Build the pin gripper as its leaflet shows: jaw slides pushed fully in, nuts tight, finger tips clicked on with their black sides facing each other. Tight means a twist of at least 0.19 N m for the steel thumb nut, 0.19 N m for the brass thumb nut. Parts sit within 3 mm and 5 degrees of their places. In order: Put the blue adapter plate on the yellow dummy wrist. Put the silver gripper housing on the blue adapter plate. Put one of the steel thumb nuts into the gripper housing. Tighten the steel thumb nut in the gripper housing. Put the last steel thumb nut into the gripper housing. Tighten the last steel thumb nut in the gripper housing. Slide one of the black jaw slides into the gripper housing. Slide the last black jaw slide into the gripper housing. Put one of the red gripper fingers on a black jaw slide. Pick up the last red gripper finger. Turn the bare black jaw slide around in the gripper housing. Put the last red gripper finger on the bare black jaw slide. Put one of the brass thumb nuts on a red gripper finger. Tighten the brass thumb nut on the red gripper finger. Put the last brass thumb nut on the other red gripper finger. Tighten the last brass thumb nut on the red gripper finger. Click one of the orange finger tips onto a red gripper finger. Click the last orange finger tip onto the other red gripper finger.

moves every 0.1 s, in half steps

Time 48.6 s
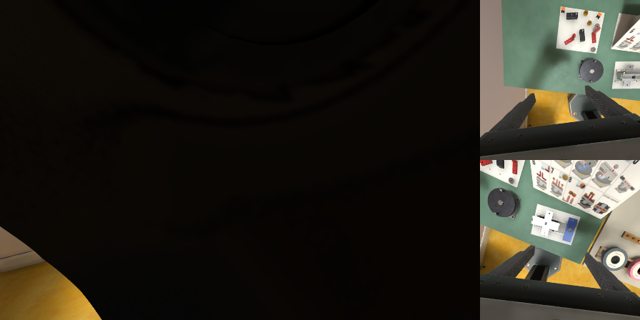C533 R485555320500600500556500417128e506499238 L441548444500600500556500417128e356494446

R499498498 L497498499
B500503497
B501511489
B501522478
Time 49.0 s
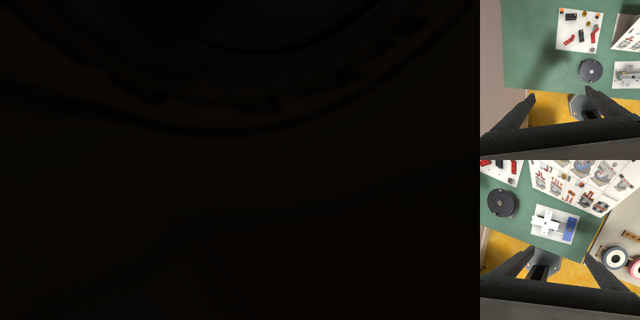C533 R485555319500600500554500416128e504499238 L443547444500600500554500416128e357494447

R495498504 B502533467
B503543457
L495500504 B505552448
B506559441
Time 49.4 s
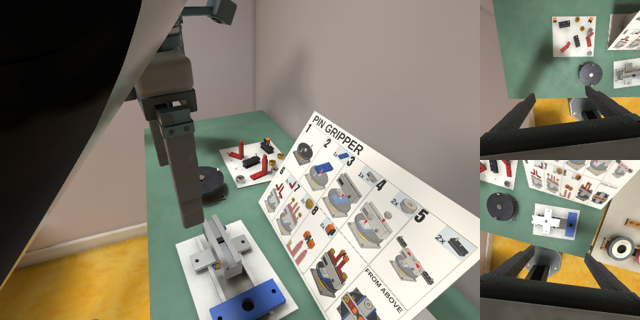C533 R478555319500600500542500409128e489499236 L453547449500600500542500409128e368494461

B507563436
B507566433
B507568431
B507568431
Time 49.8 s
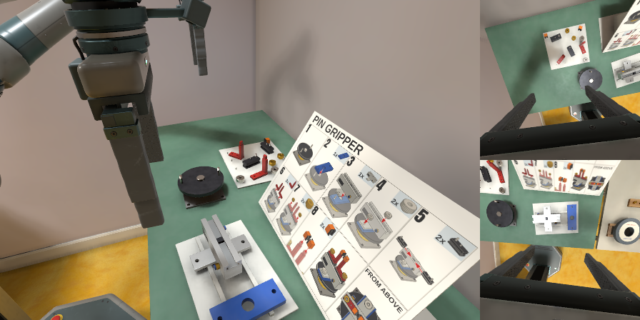C533 R469555320500600500523500403128e463500237 L471548452500600500523500403128e390494481

B507565434
B506561439
B505555445
B504547452
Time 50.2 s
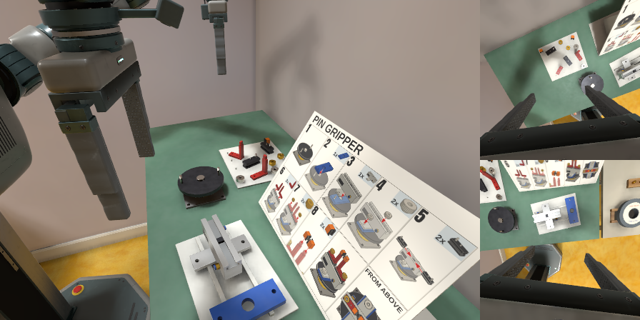C533 R462555324500600499506499400128e440500242 L487548454500600500506500400128e412494496

B503537461
B502527472
B501517483
hold
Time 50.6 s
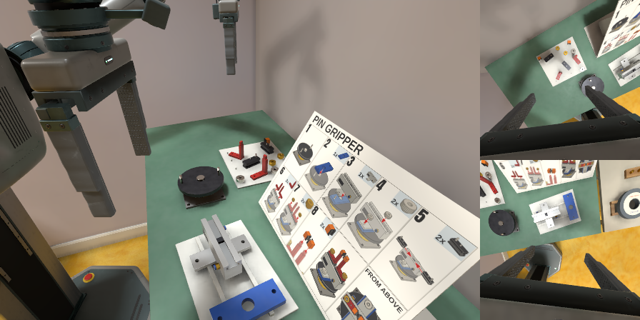C533 R459555325500600500499500400128e430500245 L493548452500600500499500400128e425494501

hold
hold
hold
hold
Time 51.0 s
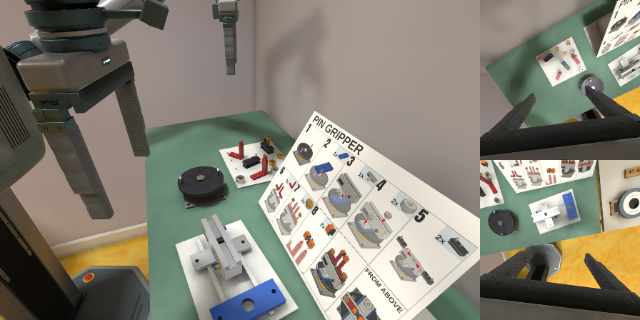C533 R459555324500600500499500400128e429499246 L493547452500600500499500400128e425494501

R512496498500500500460
R529498493500498500460
R554514486500494500460
R574534482500490500469
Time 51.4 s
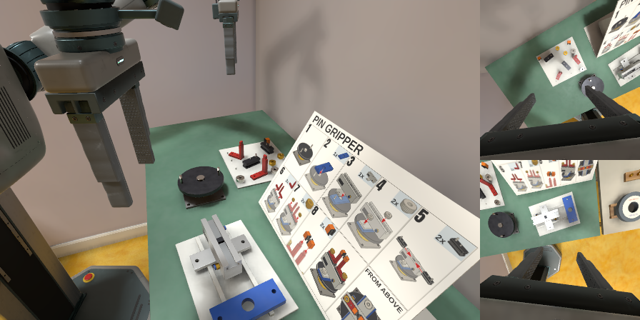C533 R464555323499600500500500400072e430500246 L493548452500600500499500400128e425494501

R590558479499484498500
R598576477499478498500e531552511
R599590476499474498500
R596598477499472498500
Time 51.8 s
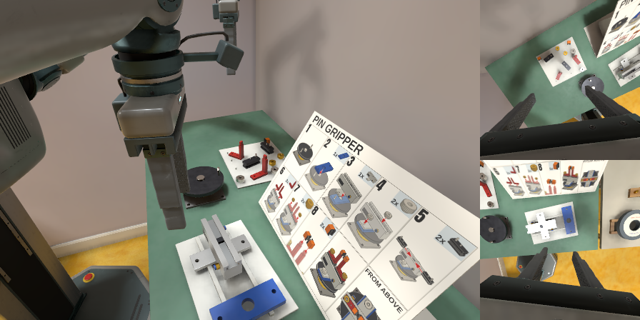C533 R479567320499600500512500401064e435508248 L493548452500600500499500400128e425494501

R590606479499472498500
R584612479501472497500
R576620482501470497500
R568626482501470497500e526570517
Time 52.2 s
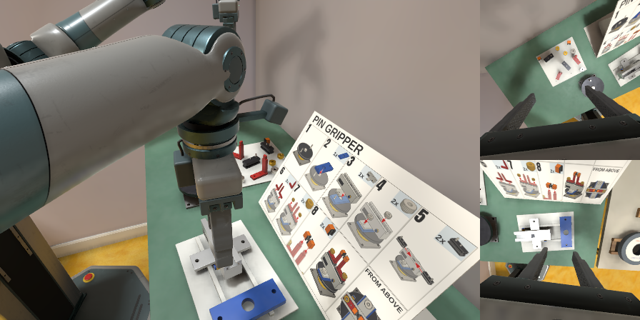C533 R492584318499600500527501404064e440519250 L493548452500600500499500400128e424494501

R558628485499472496500
R549628488499472496500
R535622491499476496500
R523614494499480498500
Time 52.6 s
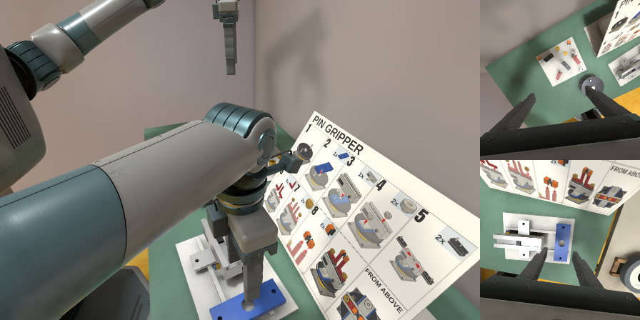C533 R500604316499600500540500408064e443529253 L493548452500600500499500400128e424494501

R513598496
R506584498
R501564497
R500546500501498497500
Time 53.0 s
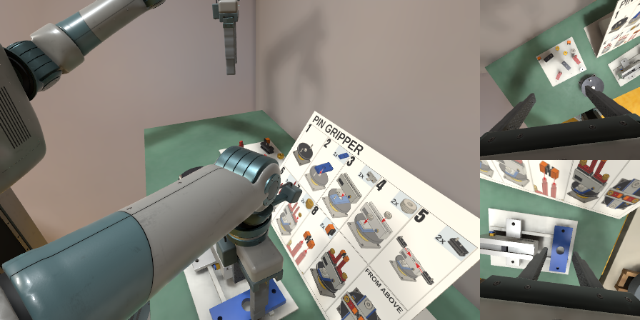C533 R502617316499600499544500410064e444537254 L493548452500600500499500400128e424494501

hold
hold
R497504499
hold
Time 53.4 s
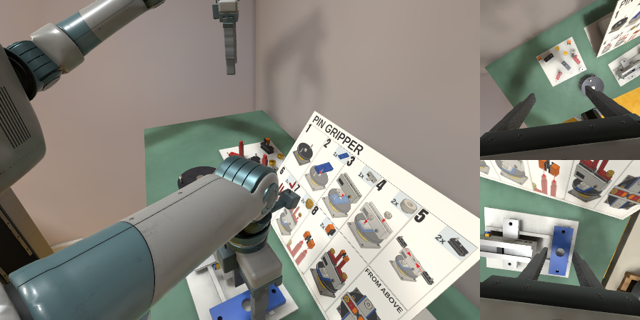C533 R502620316500600500544500410064e444539254 L493548452500600500499500400128e424494501

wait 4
R497496499
R496496499
hold
hold
hold
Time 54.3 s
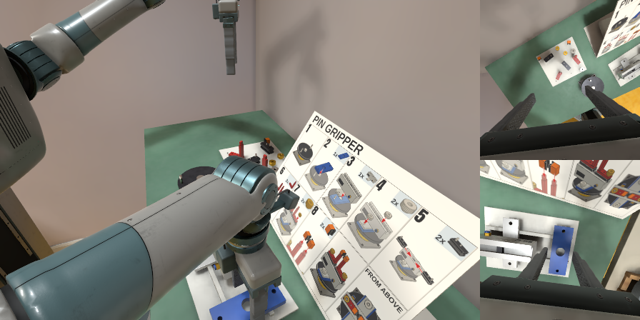C533 R501619315500600500544500410064e444539253 L493548452500600500499500400128e424494501

R499510498
R499522498
R499530498
R499526498
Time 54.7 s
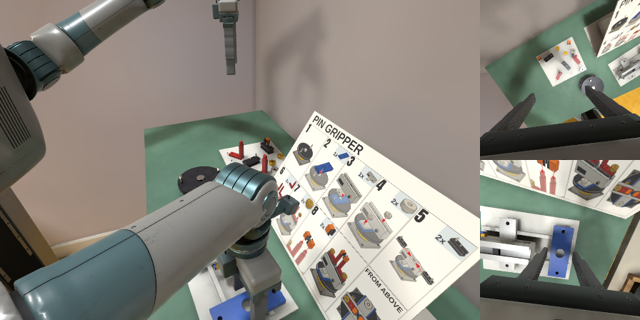C533 R502623315500600500544500410064e444540253 L493548452500600500499500400128e424494501

R499518498
hold
hold
hold
hold
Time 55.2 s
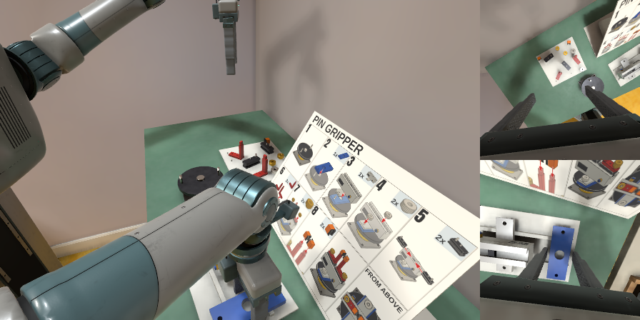C533 R502625315500600500544500410064e444541254 L493548452500600500499500400128e424494501

R496498499500500500460
R496498499500500500460
R497498499500500500460
R498498501500500500490
R498496501500500500490
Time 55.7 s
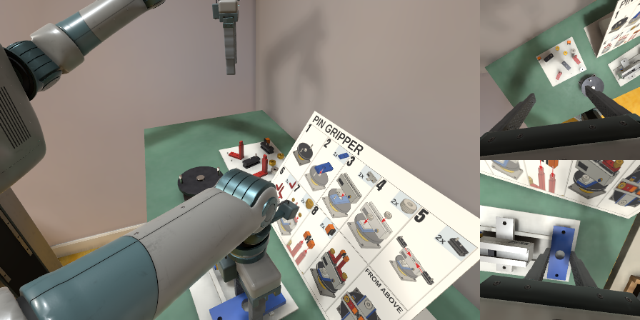C533 R502625315500600500544500410050e444541253 L493548452500600500499500400128e424494501

R498482501500500500490
R498462501e503476503
R497434503
R495412510
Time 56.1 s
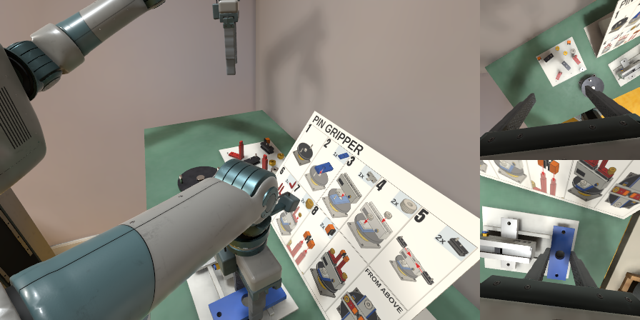C533 R502619315500600500544500410050e444539253 L493548452500600500499500400128e424494501

R485398532
R477396558500502500500
R467408586500504500500
R459420606500504500500
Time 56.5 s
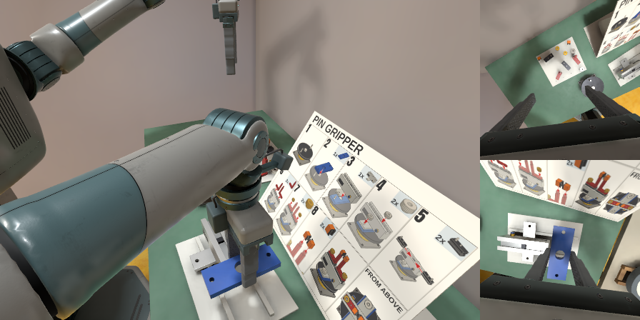C533 R498604324501600500543500410050e445531256 L493548452500600500499500400128e424494501

R452436619501506502500
R451448627501506502500e538468578
R449460632501506502500e538470584
R449468634500506500500
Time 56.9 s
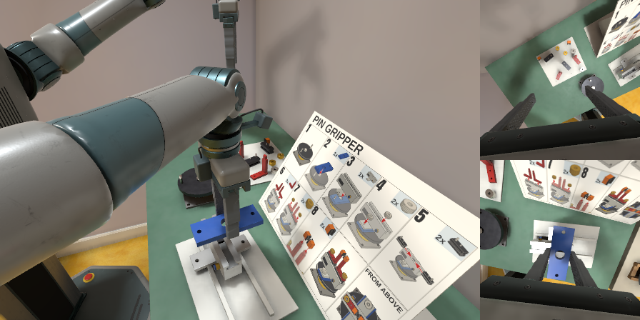C533 R491597344500600500540500408050e451525267 L493548452500600500499500400128e424494501

R447476635500506500500
R447480635500506500500
R445486636502506499500
R445492636502506499500
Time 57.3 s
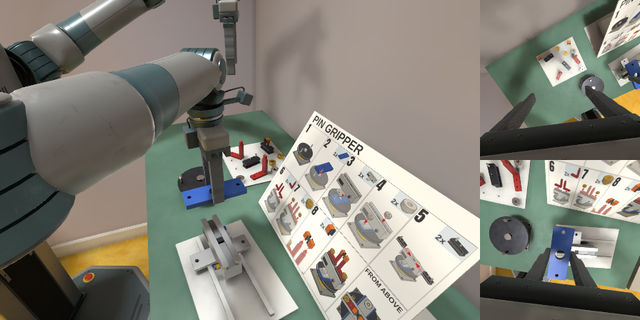C533 R483594365500600499537499407050e456522282 L493548452500600500499500400128e424494501

R446496638502506499500
R448502637502506499500e522500619
R447508635502506499500e517498623
R448514631
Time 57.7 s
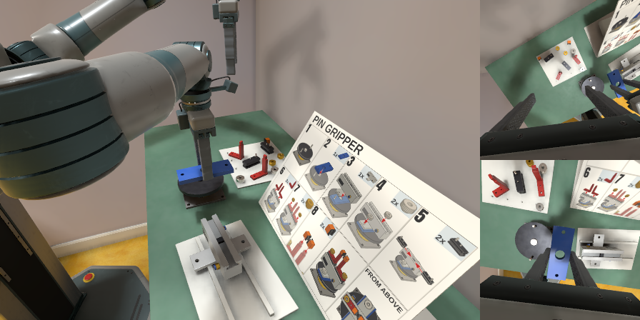C533 R475595386500600499534499406050e460522300 L493548452500600500499500400128e424494501

R451520619500504500500
R457528607
R466538583
R477544558
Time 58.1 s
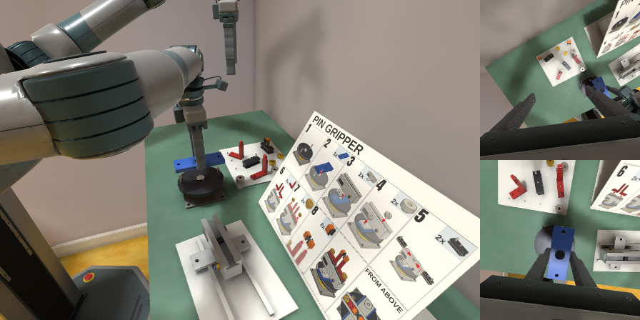C533 R469600402500600499533499405050e460524317 L493548452500600500499500400128e425494501

R485542532502502499500
R490536514
R495522504
hold
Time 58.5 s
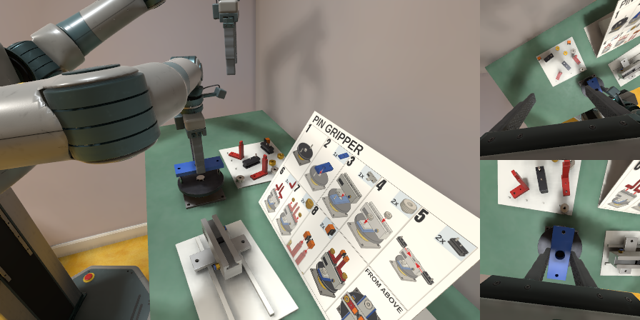C533 R467606405500600500532500405050e461528321 L493548452500600500499500400128e425494501

hold
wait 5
R499496496
hold
hold
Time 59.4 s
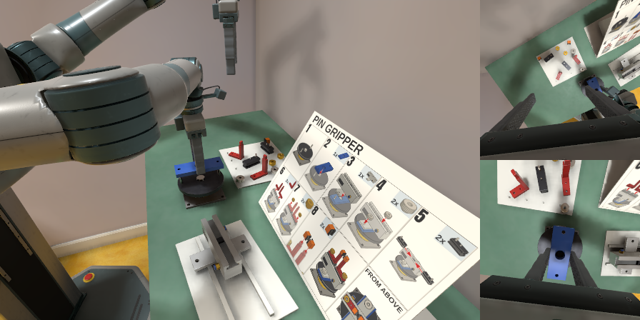C533 R467606405500600500532500405050e461528321 L493548452500600500499500400128e425494501

R497504497
R497510497500498500500
R497516497
R499516496
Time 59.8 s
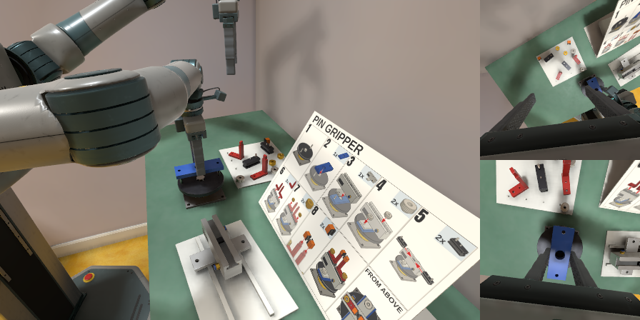C533 R467607405500600500532500405050e461529321 L493548452500600500499500400128e425494501

R499512496
hold
hold
hold
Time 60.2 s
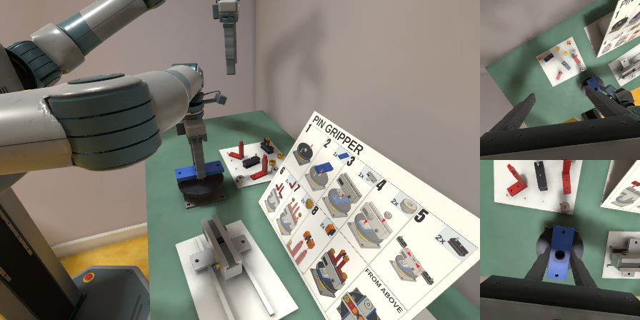C533 R467609405500600500533500405050e461530321 L493548452500600500499500400128e425494501

hold
R497508497
R497518497
R497526497
R499528498
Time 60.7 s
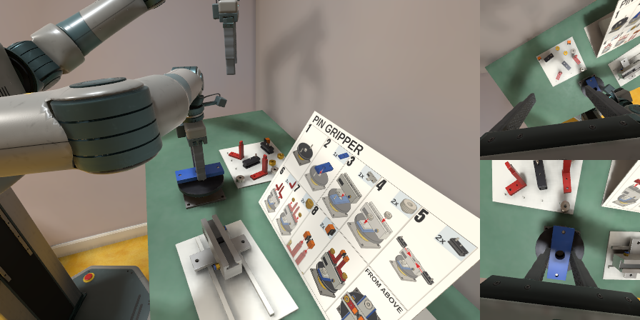C533 R467612405500600500533500405050e461532321 L493548452500600500499500400128e425494501

R499526498
R499520498
R497512497
hold
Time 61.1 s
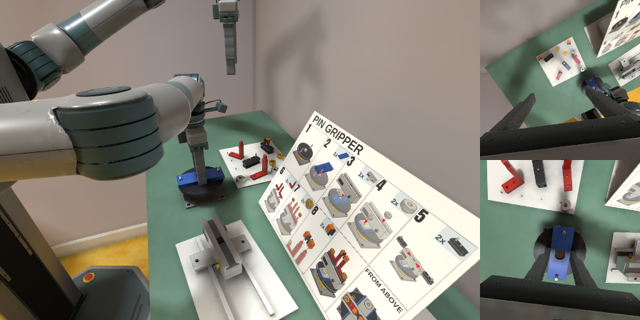C533 R467615405500600500533500406050e461534321 L493548452500600500499500400128e425494501

hold
hold
R499500496500500500510
hold
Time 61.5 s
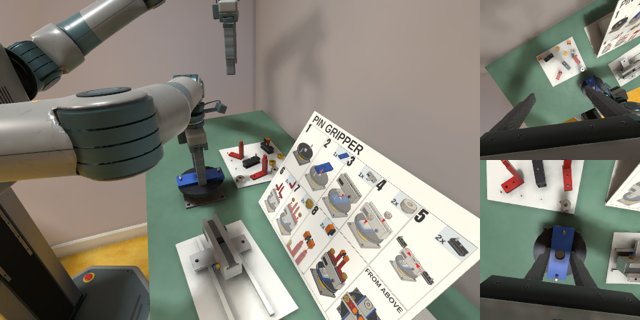C533 R467616405500600500533500406055e461534321 L493548452500600500499500400128e425494501

hold
hold
R497488499
R497470499
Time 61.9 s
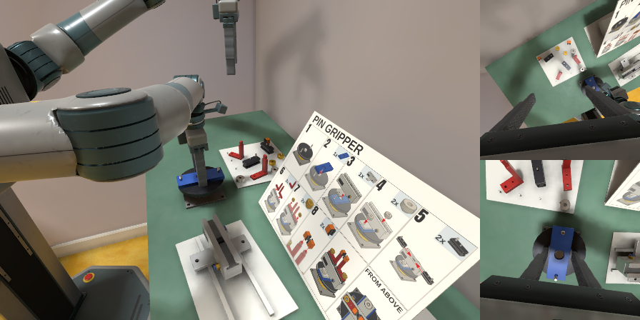C533 R468615405500600500533500406060e461534321 L493548452500600500499500400128e425494501

R501450485500508500500
R509434463500520500500
R518432433500542500500
R527438403500566500500
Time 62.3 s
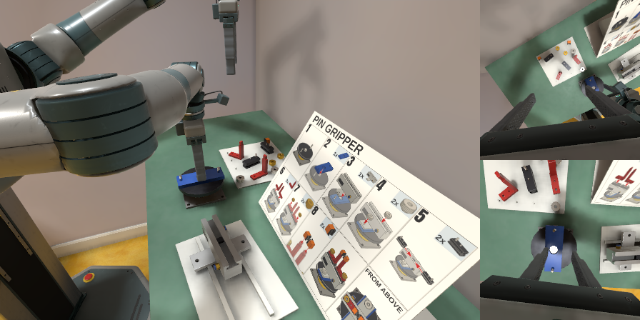C533 R469606399500600500520500402060e461529317 L493548452500600500499500400128e425494501

R534450379500588500500
R537462368501600502500e488470380
R539472361501606502500e482470382
R540482359500608500500e478480381
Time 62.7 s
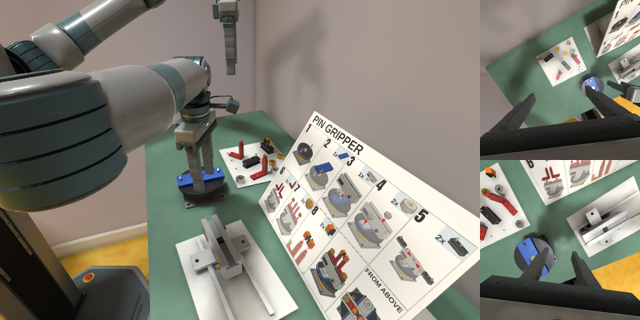C533 R476601379500600500469500405060e460523299 L493548452500600500499500400128e425494501

R540492359498608501500e474490382
R539498361500606500500e470494388
R537508368500598500500
R534516378500584500500
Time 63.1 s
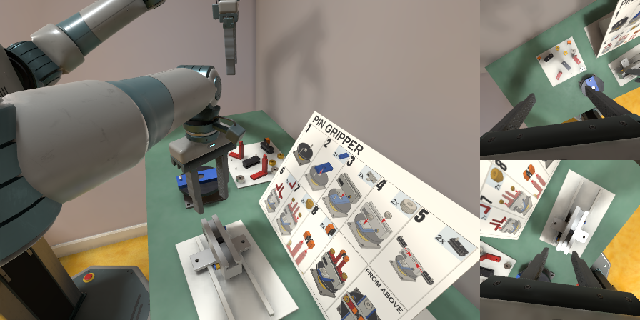C533 R482601359500600500423500436060e455522280 L493548452500600500499500400128e424494501

R528524398500562500500
R521532422500540500500
R512538448498522501500
R505538471
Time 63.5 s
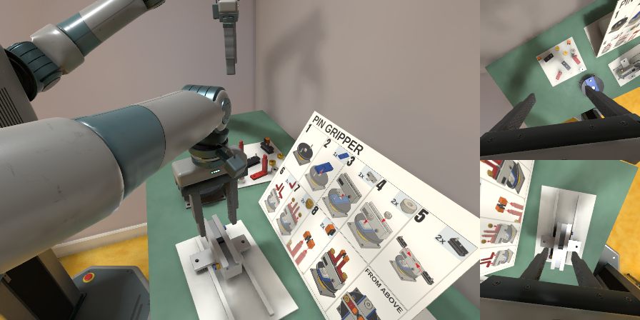C533 R486606347500600500411500455060e452524270 L493548452500600500499500400128e424494501

R502530487
hold
hold
hold
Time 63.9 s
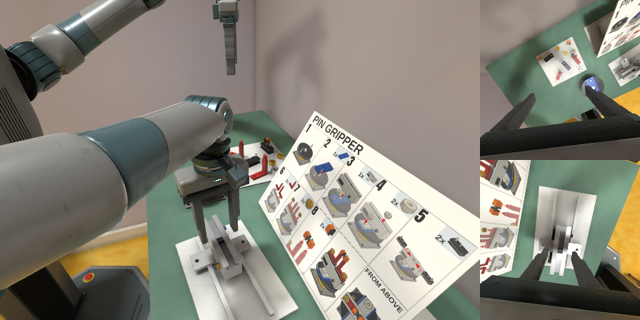C533 R486609346500600499410500456060e452526269 L493548452500600500499500400128e424494501

R497500499
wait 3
R497514499
R498532501
R497548499
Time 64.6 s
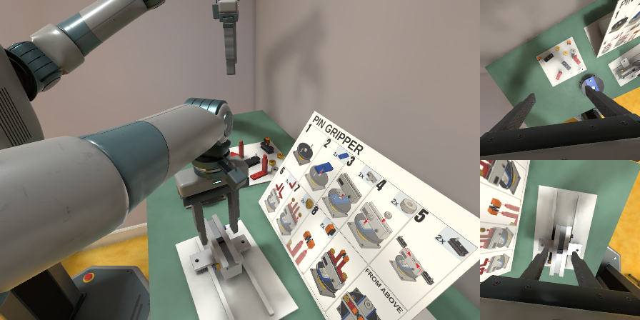C533 R486611346500600499410500456060e452528270 L493548452500600500499500400128e424494501

R497552499
R497546499
R497536499
hold
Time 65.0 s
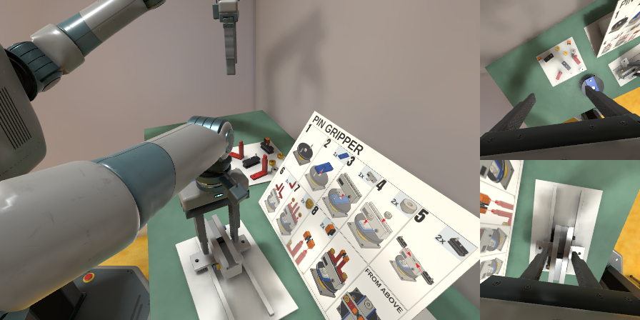C533 R486619346500600499410499456060e453532270 L493548452500600500499500400128e424494501

hold
hold
hold
hold
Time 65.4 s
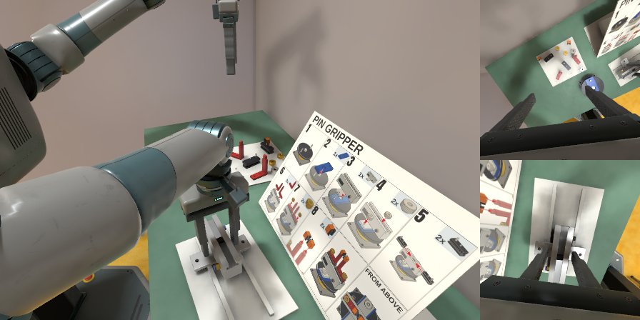C533 R486620346500600499410500456060e453533270 L493548452500600500499500400128e424494501

R497500499500500500460
R497500499500500500460
R497498499500500500461
hold
R498488501
R498470501
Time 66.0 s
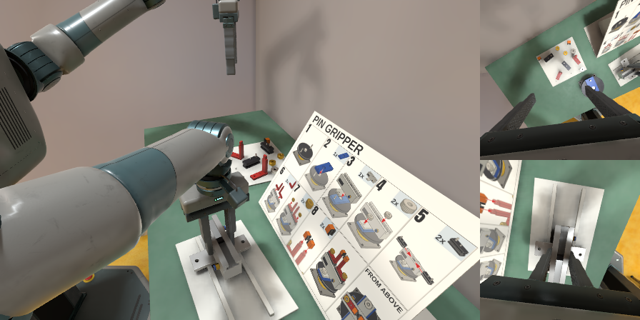C533 R486620346500600499410499456040e453533270 L493548452500600500499500400128e424494501

R494444515
R488418535502502499500e506450523
R477404564502504499500e512442544
R468406590500506500500
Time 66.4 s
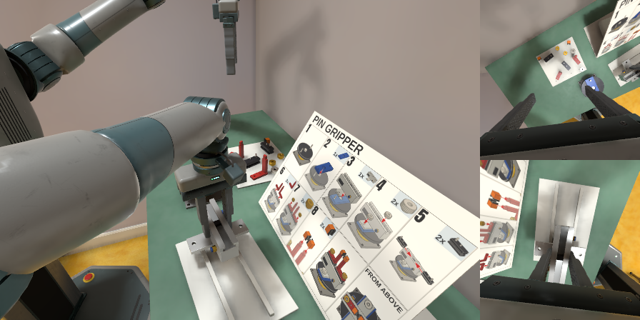C533 R485609352500600500410500457040e453527273 L493547452500600500499500400128e424494501

R463416611500508500500
R459430625500510500500
R457442632500510500500
R455452634500510500500
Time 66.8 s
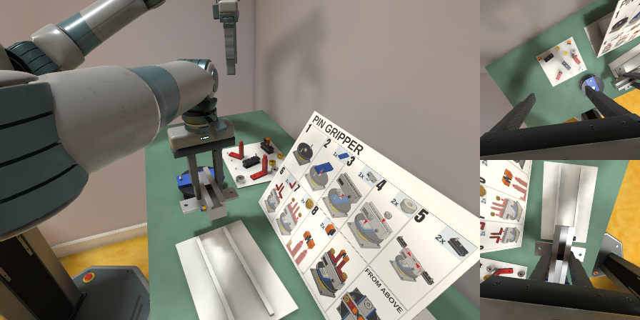C533 R479599371499600499408499462040e457520287 L493548452500600500499500400128e424494501

R454460637502508499500
R454470637502508499500
R456480630502508499500e509488623
R457490621
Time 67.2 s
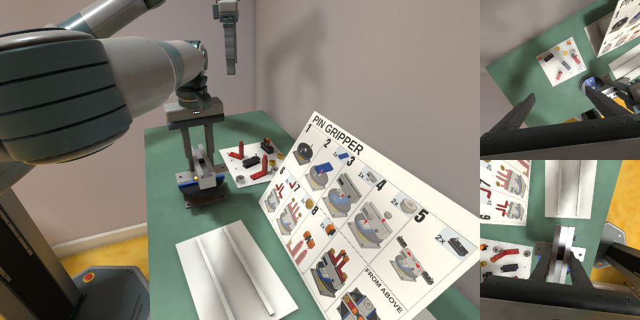C533 R472595392499600500406499466040e459517306 L493548452500600500499500400128e424494501

R463504600502506499500
R471518579
R481526550
R488530527
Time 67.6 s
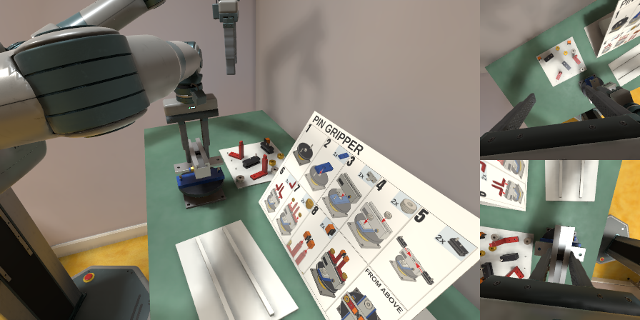C533 R468598404500600500405500468040e459518319 L493548452500600500499500400128e425494501

R493524511500500500500
hold
hold
hold
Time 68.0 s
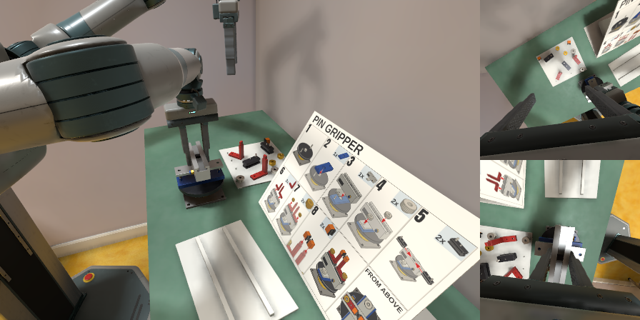C533 R467601405499600500405499468040e460521321 L493548452500600500499500400128e425494501

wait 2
R497502499
R499508498
R499514498
R497516497
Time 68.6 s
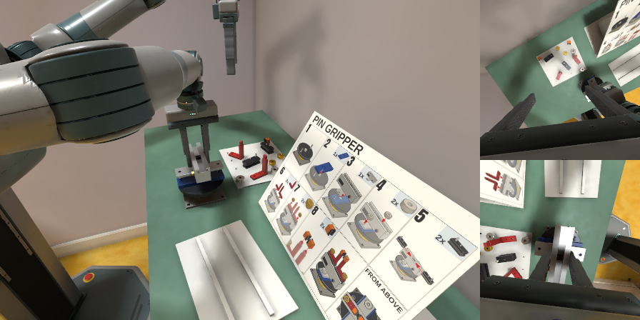C533 R468603405500600500405499468040e460522321 L493548452500600500499500400128e424494501

R497510497
hold
hold
hold
R497504499
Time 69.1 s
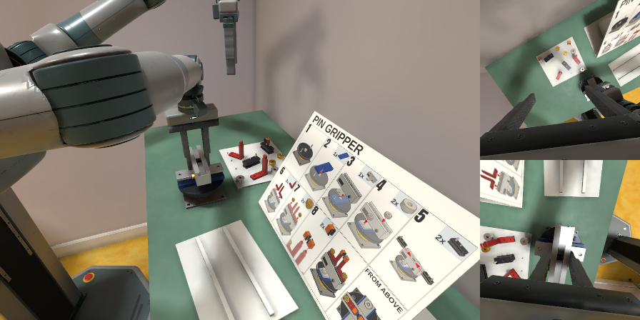C533 R467605405499600500405499468040e460523321 L493548452500600500499500400128e424494501

R497512499
R497516499
R497512499
R497506499
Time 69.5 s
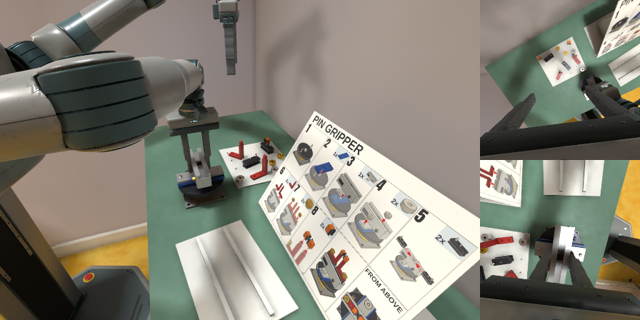C533 R467607405499600500405499468040e460524322 L493548452500600500499500400128e424494501

hold
hold
hold
R497502497500500500524 L497498497500500500460
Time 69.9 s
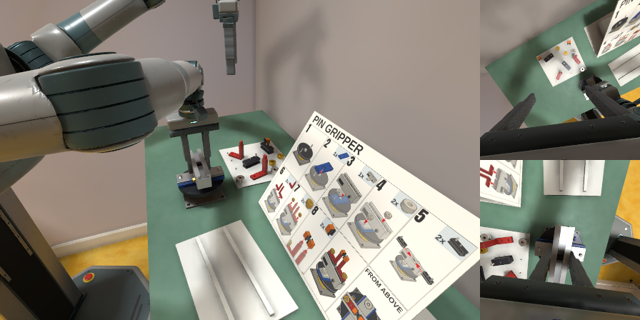C533 R467608405500600500405500468040e460525322 L493548452500600500499500400128e425494501

L497498497500500500460
L497496497500500500460
L497496497500500500460
L497496499500500500462
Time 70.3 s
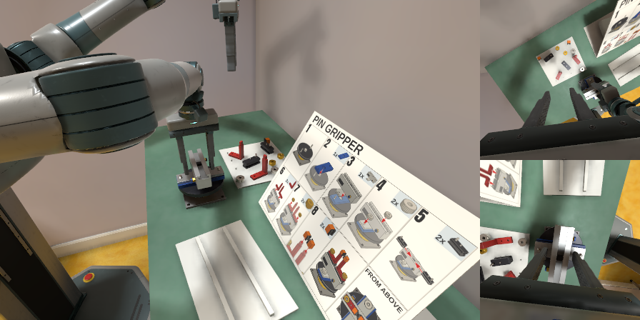C533 R467608405500600500405500468064e460525322 L493548452500600500499500400041e425494501

hold
R497494499 L497498499
R497480499
R497462499 L498496494
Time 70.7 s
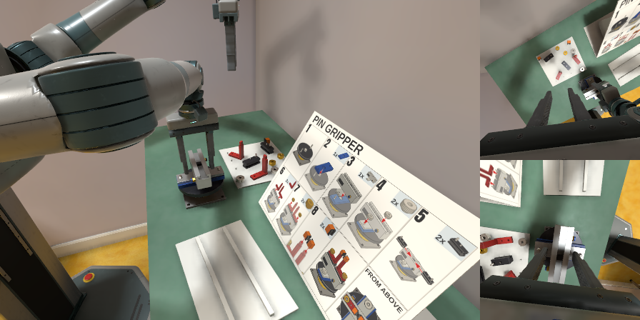C533 R467607405500600500405500468064e460525322 L493548452500600500499500400041e425494501

R499440496 L499492484
R497424490 L501490470500496500500
R495420466 L502506447502488499500
R490426438500502500500 L504532427502478499500
